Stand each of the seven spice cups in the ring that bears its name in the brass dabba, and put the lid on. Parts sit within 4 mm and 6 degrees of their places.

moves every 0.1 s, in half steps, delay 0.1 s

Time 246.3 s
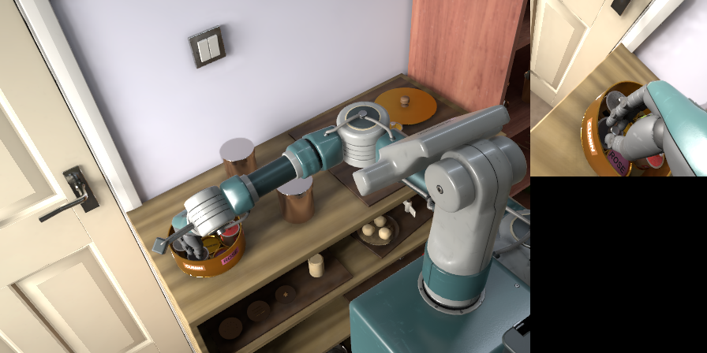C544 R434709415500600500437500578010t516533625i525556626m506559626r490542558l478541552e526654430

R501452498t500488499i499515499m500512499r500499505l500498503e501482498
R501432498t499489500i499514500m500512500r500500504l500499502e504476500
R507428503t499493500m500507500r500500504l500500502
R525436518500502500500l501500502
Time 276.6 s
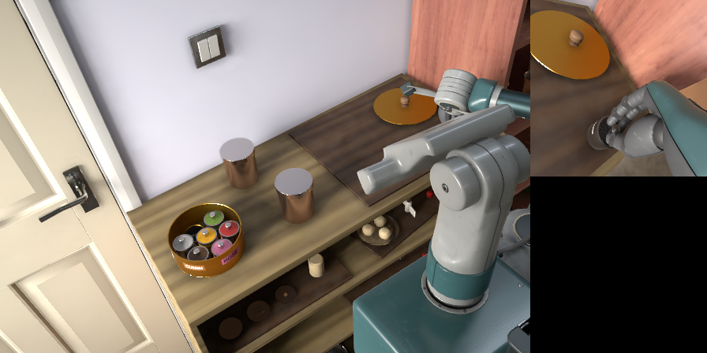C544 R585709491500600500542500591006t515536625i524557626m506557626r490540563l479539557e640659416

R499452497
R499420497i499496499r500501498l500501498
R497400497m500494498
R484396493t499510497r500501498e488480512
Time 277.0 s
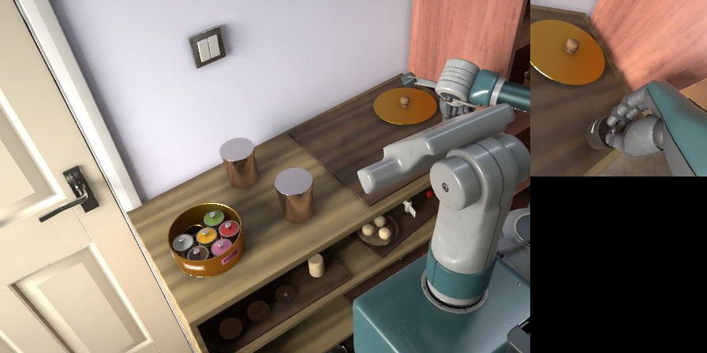C544 R585701491500600500542500591006t516536625i524557626m506557626r490541561l479540555e640658416

R466406487500498500500i499495498l500501499e480476520
R437430478500494500500r500501498l500501499e469472530
R416456468500494500500m499494497
R398478463500492500500i499496499l500500499
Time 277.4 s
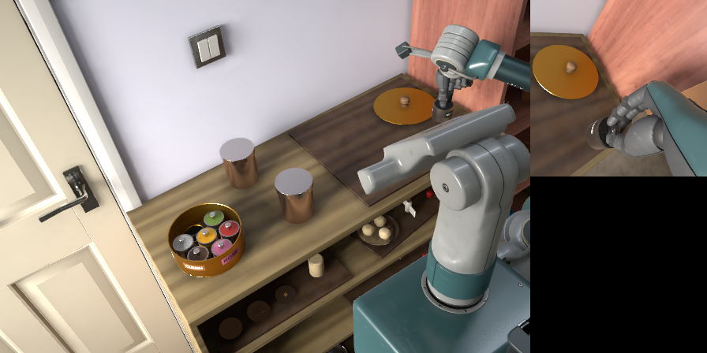C544 R579682489499600500540500592006t515536625i524557626m507557627r490542559l478541554e636653421

R393492460500490500500
R393498460500490500500
R391500459500490500500
R391498459500488500500
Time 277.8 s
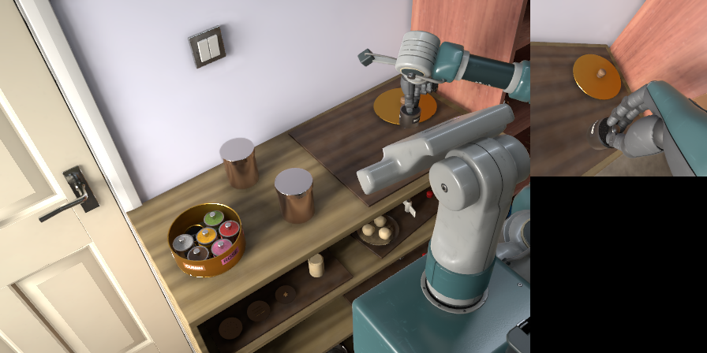C544 R557679482500600500534500594006t515536625i524557626m506556626r490542558l478541553e625649430

R390498461500486500500
R393498460500486500500e425482534
R393498460499486502500e421480530
R393498460499486502500e420480525
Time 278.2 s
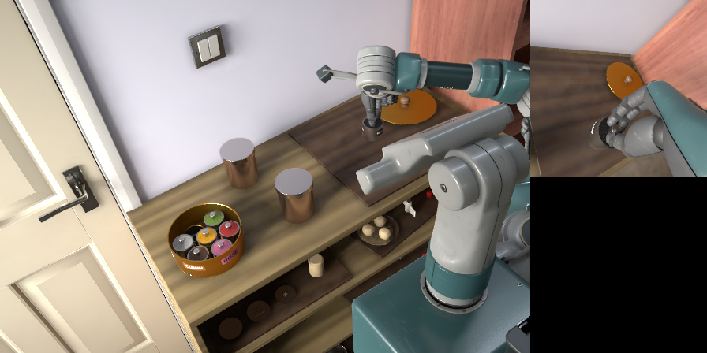C544 R535680474500600500526500597006t515536625i524557626m506556626r490542558l478541553e609645438

R391498459500486500500
R391498459500486500500
R393498460500486500500
R393498460499486502500e411472503
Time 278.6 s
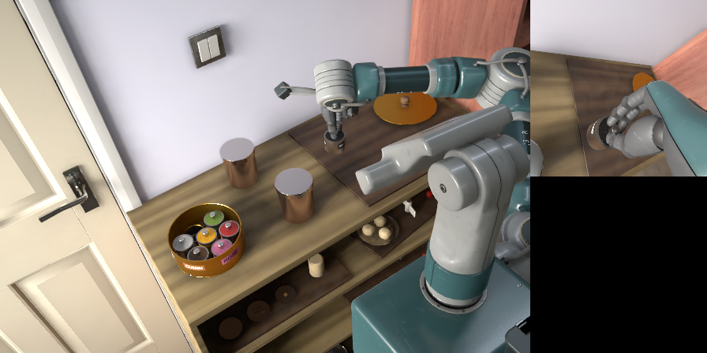C544 R512679467500600500516500599006t515536625i524557626m506556626r490542558l478541553e590641443

R393498460499486502500e411468497
R393498460502486501500
R393500460502486501500
R392498462500486500500
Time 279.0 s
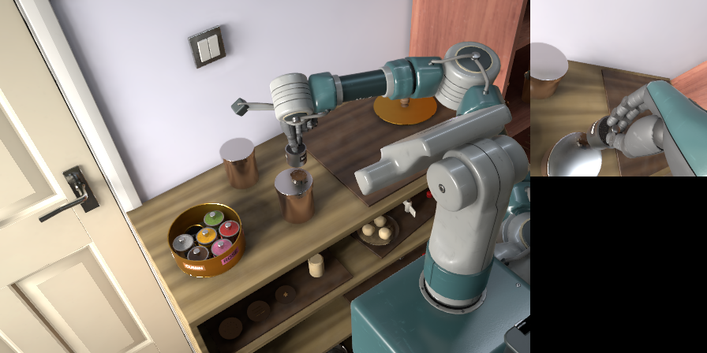C544 R490679459500600500506500600006t515536625i524557626m506556626r490542558l478541553e571636443

R393498460500486500500
R393498460501486503500
R393498460501488503500
R393498460500490500500
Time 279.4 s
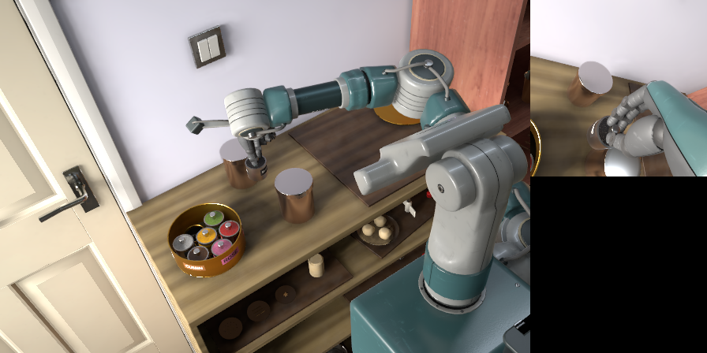C544 R467679451500600500496500600006t515536625i524557626m506556626r490542558l478541553e550636439

R393500460500490500500
R395502461502490501500
R400510463502490501500e411526449
R414532467501492503500
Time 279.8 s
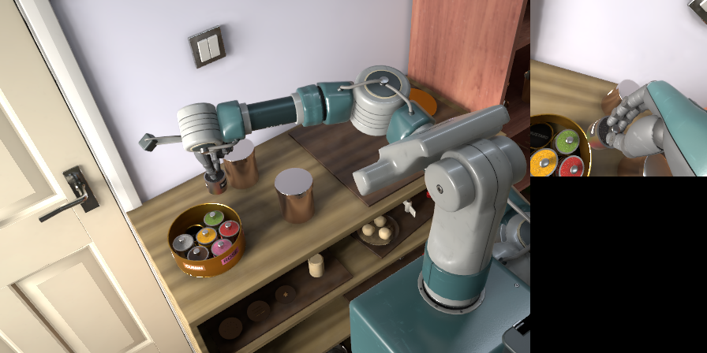C544 R445680444501600500488501599006t515536625i524557626m506556626r490542558l478541553e530636430

R431554473499494502500
R453556483
R470546489
R487524494
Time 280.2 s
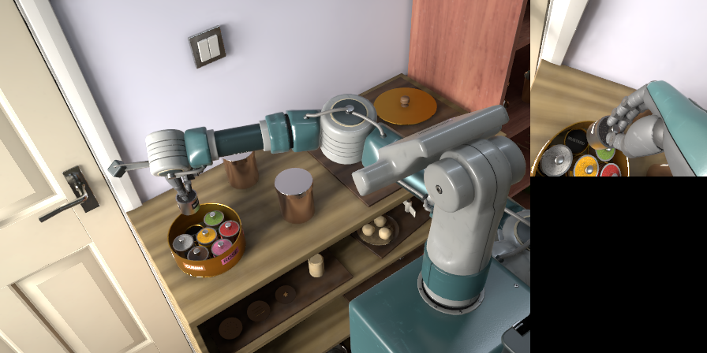C544 R429689438501600499484501599006t515536625i524557626m506556626r490542558l478541553e517643421

R497508497
R503498497502500501500
R503498497
hold
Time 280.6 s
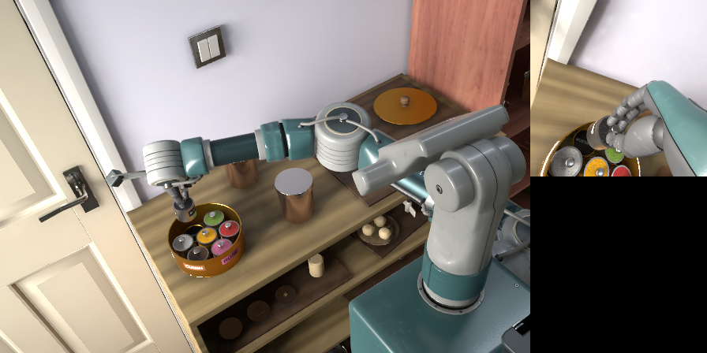C544 R427692438500600500484500599006t515536625i524557626m506556626r490542558l478541553e515645420

Rt498510497i499495498
hold
R503498499
hold
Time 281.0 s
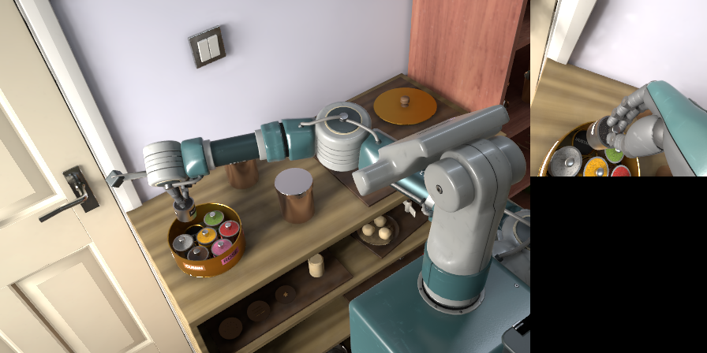C544 R428692438500600500484500599006t514536625i524556626m506557627r490542558l478541553e515645420

R503500499
hold
hold
Rt501510497
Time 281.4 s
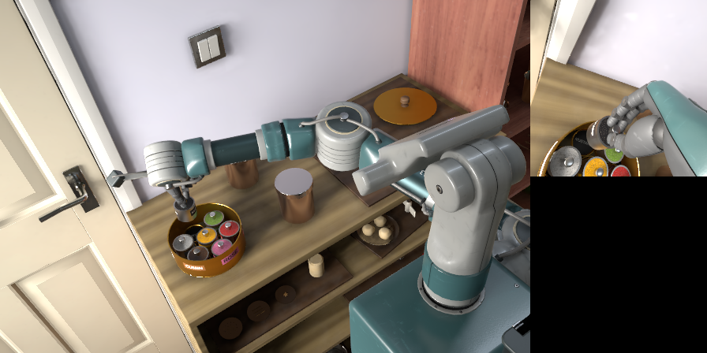C544 R428692438500600500484500599006t513536625i524556625m506557627r490542558l478541553e516645420

R503508497
R504526495
R502548495501500498500
R502562496e497546503
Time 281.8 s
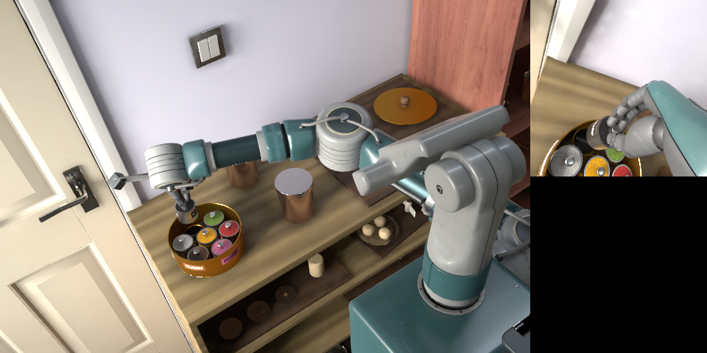C544 R428695438500600500484500599006t514536625i524556625m506557627r490542558l478541553e516646421

R502560496501500498500e497552503
R503544499e495542502
R501528498
R502522496
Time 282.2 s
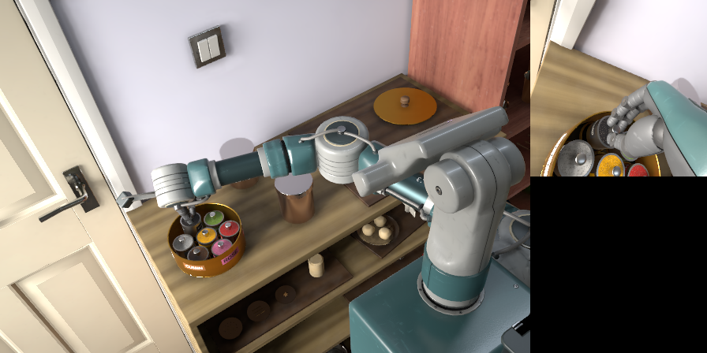C544 R428706438501600500484500599006t514536625i524556625m506557627r490542558l478541553e515655421

R502516496
R501506498
hold
hold
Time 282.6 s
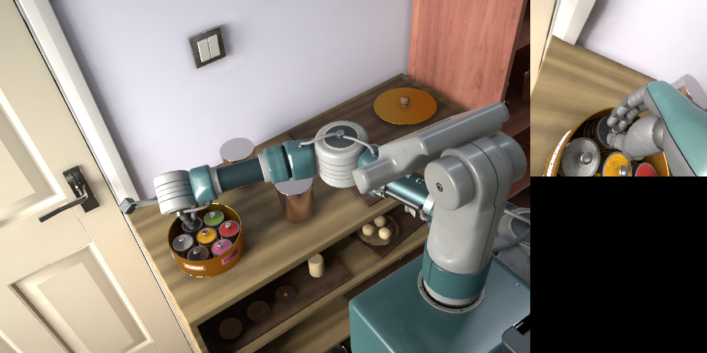C544 R428710437501600501484500599006t514536625i524556625m506557626r490542558l478541553e515657421

Rt501507498i499497499m500495498
R503498499t500502499i500499499m500498499
Rt500499500i500501500m500501500
R501496498t500499500i500501500m500502500
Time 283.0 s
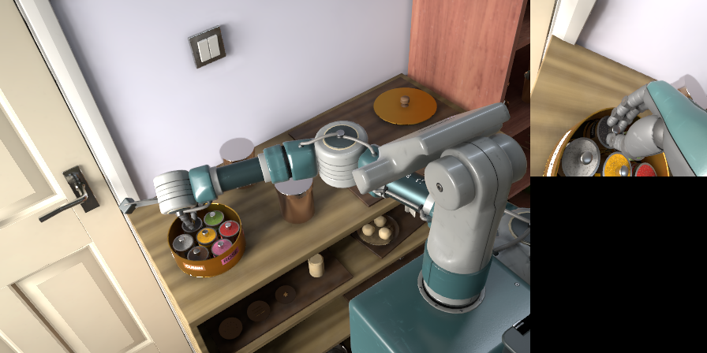C544 R428710437501600501484500599007t514535625i524557625m506557626r490542558l478541553e515657421

R501492498t500499500i500502500m500502500
R501486498t500498500i500503500m500502500
R503470499t500495500i500506500m500505500r500500501l500500501
R503452499t500491499i500511500m500510499r500498503
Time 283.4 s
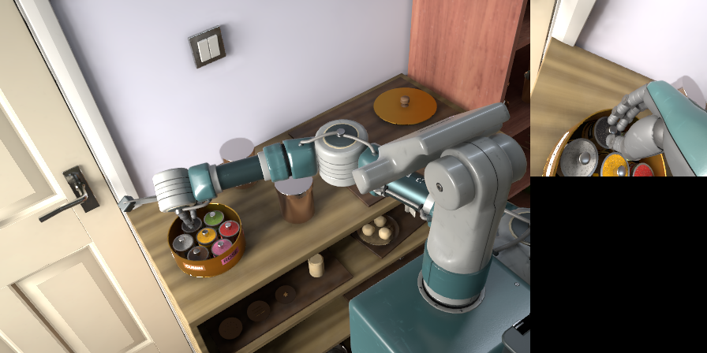C544 R428708437501600501484500599012t514533625i524560625m506560627r490542558l478541553e515656421

R503432499t501487499i500514500m500514499r500497504l501497503
R506424501t501487499i500513500m500513499r500497504l501498504
R526434516i500507500r500500502
R549454533500502500500t500496500i500503500r500500502
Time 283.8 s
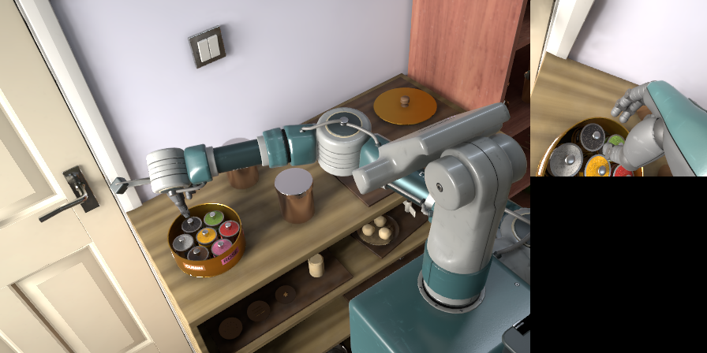C544 R429694438501600501484500599041t515519624i524575625m506574625r490539562l479539556e516649421

R573476551500504500500r500500502l500500502
R589490560500506500500r500500502
R596498565500506500500l500500502
R596500565500508500500r500501501e585510550
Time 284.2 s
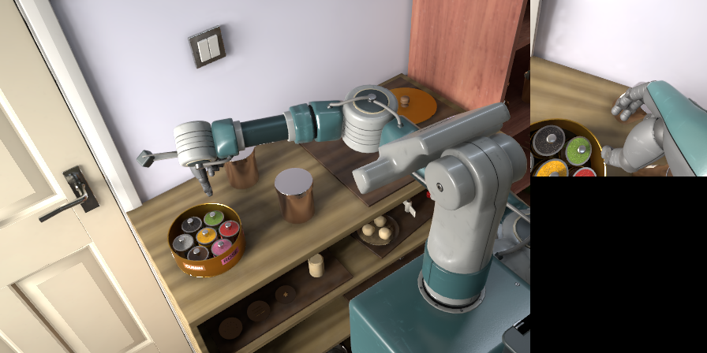C544 R445690449501600501487499599045t515517624i524576625m506576625r490539565l478539559e528645431

R596500565500508500500r500501501
R596500565500508500500
R594498565500510500500
R594498565501510498500
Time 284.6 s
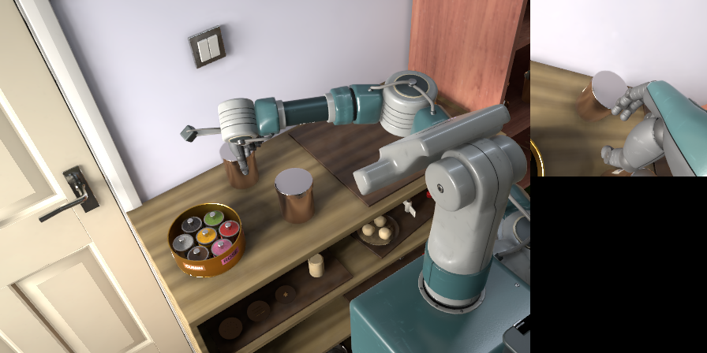C544 R465690463500600501493499600045t515517624i524576625m506576625r490540566l478539559e548647441

R594498565501510498500
R594498565500510500500
R594500565500512500500
R594500565500512500500
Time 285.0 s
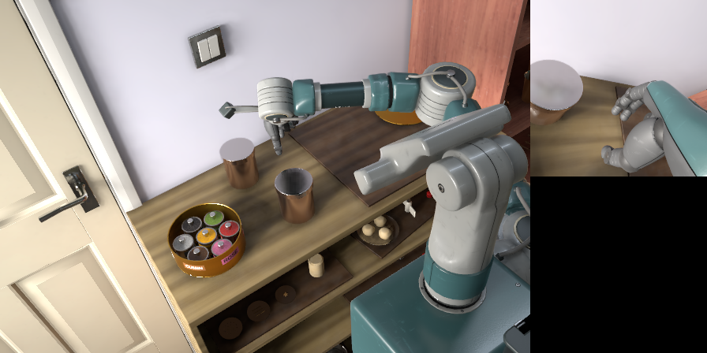C544 R485690477500600500500500600045t515517624i524576625m506576625r490540566l478539560e565647445

R594498565500512500500
R594498565500512500500
R594498565501512498500
R594498565501512498500
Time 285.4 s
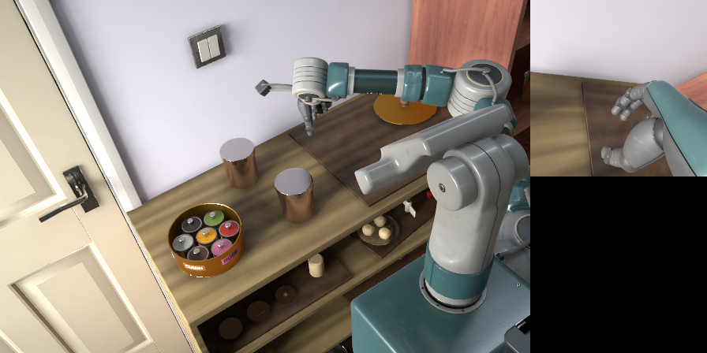C544 R504690491500600500509500600045t515517624i524576625m506576625r490540566l478539560e581648445

R594498565500512500500
R596498565500512500500
R594500565502510501500
R594500565502510501500
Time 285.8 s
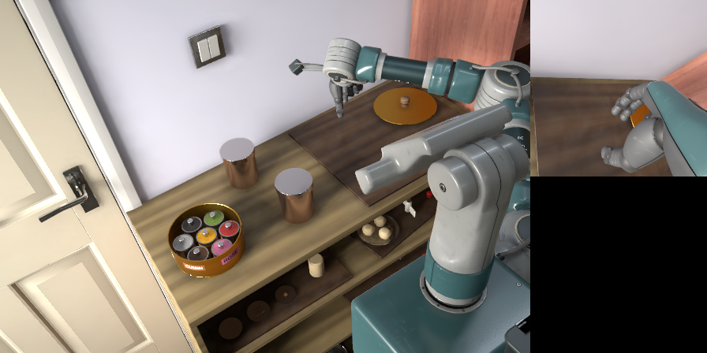C544 R524690505500600500517500598045t515517624i524576625m506576625r490540566l478539560e593649444

R594498565500510500500
R595498563500510500500
R595498563501510498500
R594500565503510499500
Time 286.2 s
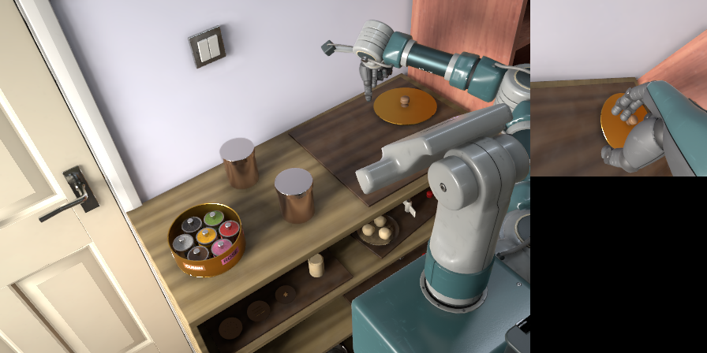C544 R544690519500600499524501597045t515517624i524576625m506576625r490540566l478539560e602651442

R590504563502508501500
R584516556502506501500
R568542544500506500500
R550566534501506498500
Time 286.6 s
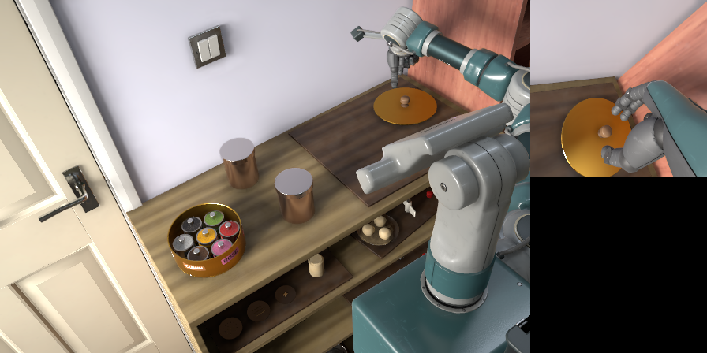C544 R563693532499600500529500596045t515517624i524576625m506576625r490540566l478539560e605652441

R534568522
R523550513
R512524503
R503506499
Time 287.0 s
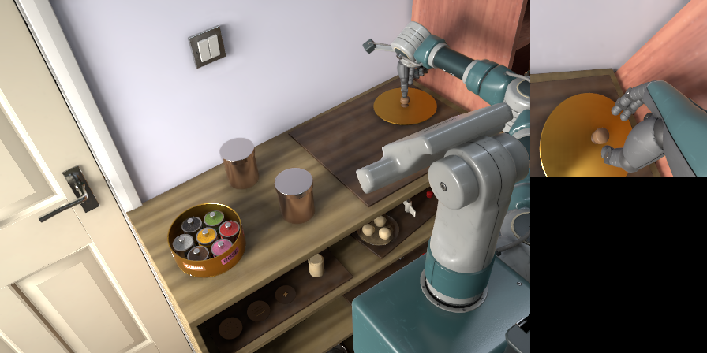C544 R569705537500600500531500595045t515517624i524576625m506576625r490540566l478539560e605657441

hold
hold
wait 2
R498498495
hold
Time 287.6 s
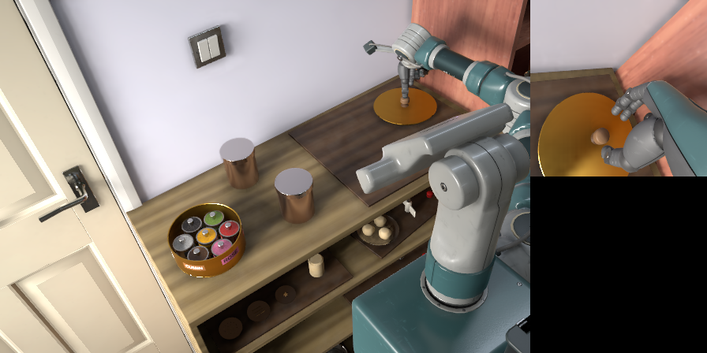C544 R569705537500600500531500595045t515517624i524576625m506576625r490540566l478539560e605658441

hold
hold
R498512495t500505500i500495500m500495500
R496526494
R496534494t500505500i500495500m500495500
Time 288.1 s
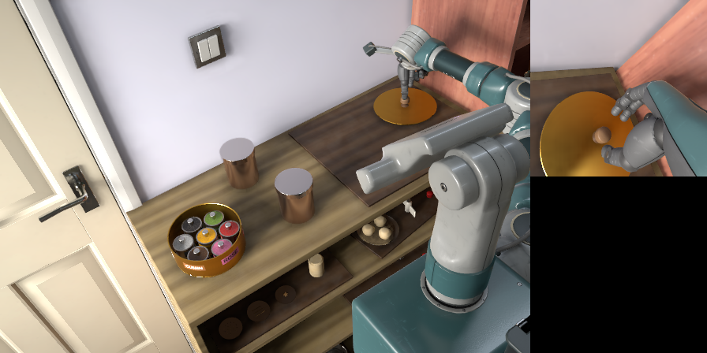C544 R569707536500600500531500595040t515519624i524574626m506574625r490540566l478539560e605658441

R498532495t500505500i500495500m500495500
R500526496t500504500i500495500m500495500
R500518496t500504500i500495500m500495500
R499508497t500505500i500494500m500495500
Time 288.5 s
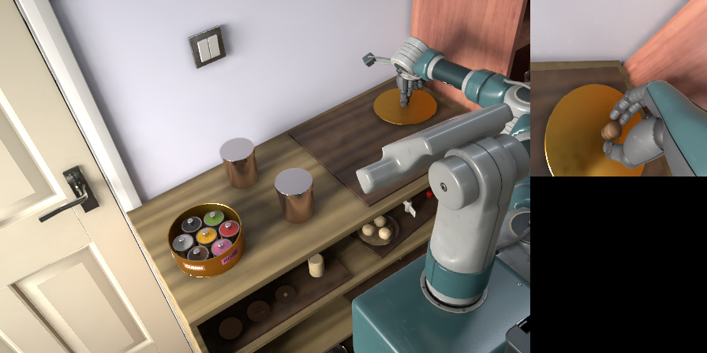C544 R569714536500600500531500595028t515525625i524568626m506568625r490540566l478539560e605661441

Rt500505500i500494500m500495500
Rt500505500i500494500m500495500
Rt500505500i500499500m500499500
Rt500506499i499497499m500498499
